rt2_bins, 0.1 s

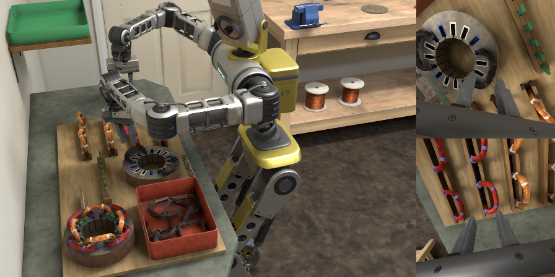R 405 -284 173, 0 0 -100, 100 2 0, 32. L 431 1 129, -14 12 -98, 73 -65 -18, 32. Base. Camera 509 1409 1028, -20 -81 -54, -97 25 -1

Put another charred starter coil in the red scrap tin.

0 128 128 128 128 128 128 180 128 127 124 129 128 126 182 128 128 128
